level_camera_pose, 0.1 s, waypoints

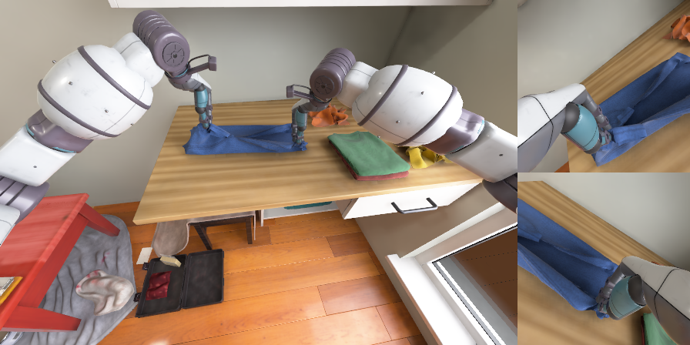R 144 371 535, -1 99 -15, -7 15 99, 0, tips 20 49 153, 31 62 155, 6 61 153. L -180 305 538, 0 99 -11, 1 -11 -99, 0, tips 21 -42 152, 30 -59 154, 7 -57 153. Base. Head 0 46. Camera 1228, 0 72 69, 100 0 0
R536593384499599485493515599000t500500500i500500500m500500500 L455576385500599489501489401000t500500500i500500500m500500500 B500500500 E500500

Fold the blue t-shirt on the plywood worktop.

R536593384499599485492515599000t505529487i497479490m500493497 L455576385501599490501490401000t503474491i499517491m500505496 E504500
